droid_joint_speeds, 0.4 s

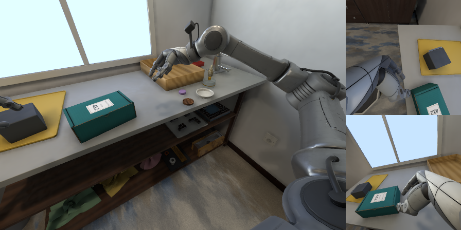R joints 62 73 -37 102 -79 51 -125, 614 -156 193, -3 76 -64, 100 5 0, 14, tips 15 30 134, 16 72 136, 7 47 81, -11 43 71. L joints 145 79 -119 122 -72 76 6, 494 214 203, 65 -38 -66, 23 -73 64, 19, tips 15 -26 134, 17 -75 135, 7 -47 80, -11 -43 71. Torso joints 482. Base. Head -22 38. Camera 134 -33 393, 73 -30 -62, -38 -92 0

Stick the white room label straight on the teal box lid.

[0.01, 0.00, 0.00, 0.00, 0.00, 0.00, 0.00, 0.87, 0.000, 0.000, 0.000, 0.000, 0.000, 0.000, 0.000, 0.000, 0.000, 0.000, 0.000, 0.000, 0.01, 0.02, 0.00, 0.01, 0.00, 0.01, 0.00, 0.82, 0.000, 0.000, 0.000, 0.000, 0.000, 0.000, 0.000, 0.000, 0.000, 0.000, 0.000, 0.000, 0.000, 0.000, 0.000, 0.000, 0.00, 0.00]
